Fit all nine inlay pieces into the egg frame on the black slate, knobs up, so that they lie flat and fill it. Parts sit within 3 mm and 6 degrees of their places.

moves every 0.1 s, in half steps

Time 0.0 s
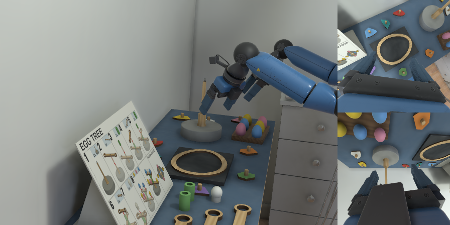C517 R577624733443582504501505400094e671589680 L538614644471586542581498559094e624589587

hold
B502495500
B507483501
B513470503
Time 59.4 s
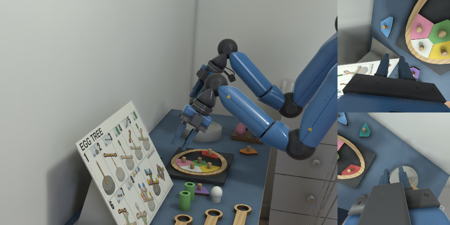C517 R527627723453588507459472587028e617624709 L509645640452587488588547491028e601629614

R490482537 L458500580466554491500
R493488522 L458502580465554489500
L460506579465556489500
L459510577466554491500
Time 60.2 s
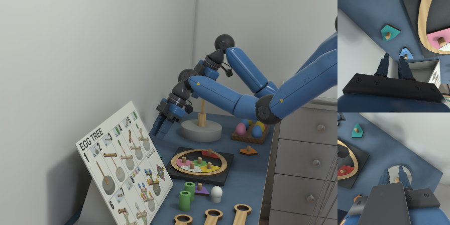C517 R525624729454588509460471587028e614623711 L491651675454587480550507414028e581608638

L479546542488522495500
R500498500 L490544523496510497500
L497534508
L498520501
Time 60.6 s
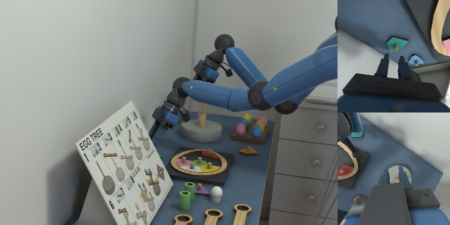C517 R525624729454588509460471587028e614622711 L488659681455587479541499409028e576600643

L499512498
hold
hold
L500510500
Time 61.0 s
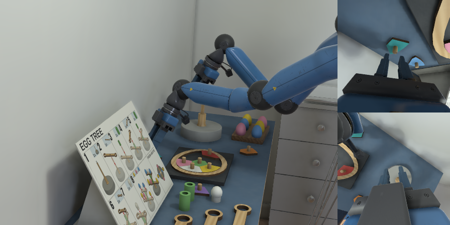C517 R525624729454588509460471587028e614622711 L488662681454587480541500409028e576600643

L502520499
L502522499
L500520500
L498514501
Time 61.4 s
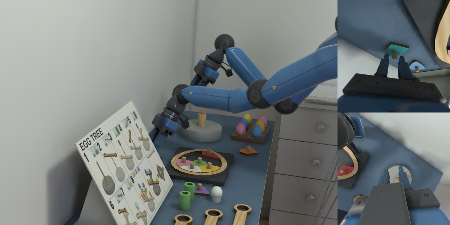C517 R525624729454588509460471587028e614622711 L488666681454587480541500409028e576599644

L500508500
hold
hold
L500500500
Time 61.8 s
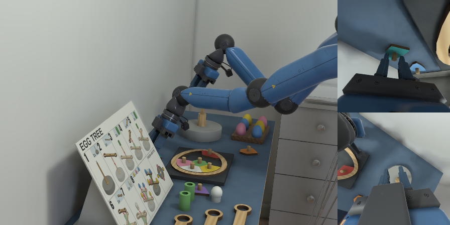C517 R525624729454588509460471587028e614622711 L488667681454587480541500409028e575598644

hold
hold
L500498500500500500472
hold
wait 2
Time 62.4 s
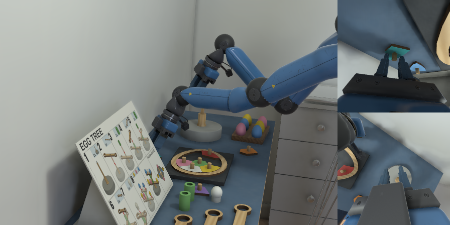C517 R525624729454588509460471587028e614622711 L487668681454587480541500409028e575598644

hold
hold
hold
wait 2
L500488500
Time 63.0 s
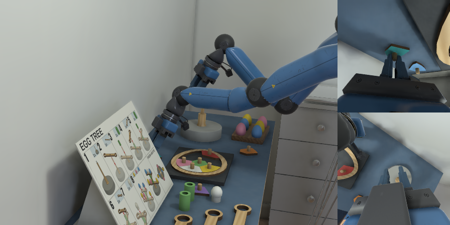C517 R525624729454588509460471587028e614622711 L487667681454587480541500409013e575598644

L502476499500502500500
L506460499500512500500
L512448501500526500500
L517448502500546500500
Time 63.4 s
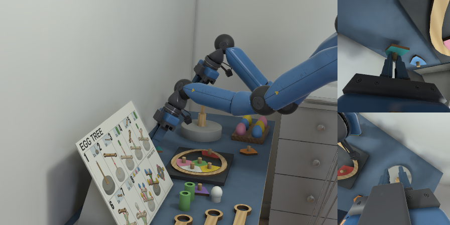C517 R525624729454588509460471587028e614622712 L488661681453587483535500406013e579605641

L522456504500562500500
L530464505500572500500
L534470505499574503500
L539474505501574502500
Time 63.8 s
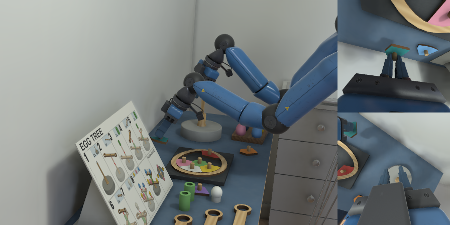C517 R525624729454588509460471587028e614622712 L495651682451586510480500402013e588617631

L543478505500576500500
L547482503500576500500
L548486502500574500500
L552490500497574499500
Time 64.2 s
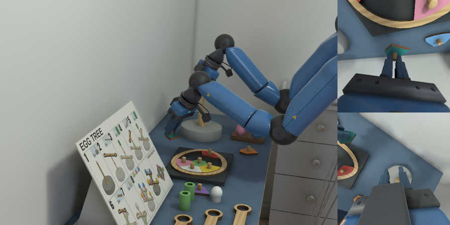C517 R525624729454588509460471587028e614622712 L505647683464586536430500429013e591622623

L554494499497576499500
L554500499500576500500
L554506499500574500500
L553512498499574498500
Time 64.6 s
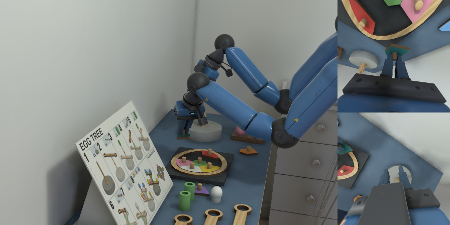C517 R525624729454588509460471587028e614622712 L516646683485586548404499472013e591623619

L552518496499574498500
L545526495500568500500
L536532495500558500500
L523538497500538500500
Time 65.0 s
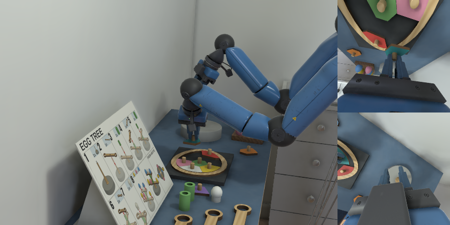C517 R525624729454588509460471587028e614622711 L527652682514586548404500529013e588622620

L514542497500520500500
L506534499
L502520499498502501500
L500508500
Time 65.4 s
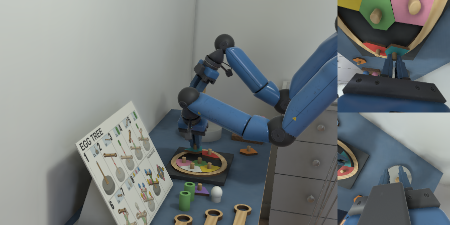C517 R525624729454588509460471587028e614622711 L529659681519587546408500538013e589622620

L500504500
hold
hold
hold
L500502500500498500500
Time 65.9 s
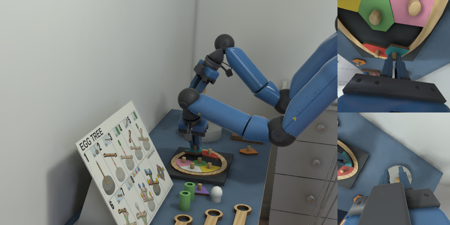C517 R525624729454588509460471587028e614622711 L529660681519587546408500538013e589622620

L499506498
L499508498
L500510500
L501510502
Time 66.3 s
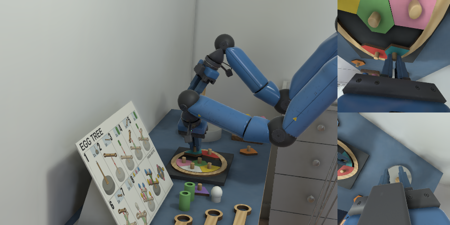C517 R525624729454588509460471587028e614622711 L529662681519587546407500537013e589622619

L502508504
L503506505
L503506505
L502502504
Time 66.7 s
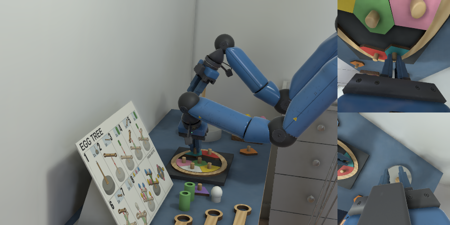C517 R525624729454588509460471587028e614622711 L529663682518587546407500537013e589622620

hold
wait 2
L500502500500500500515
hold
hold
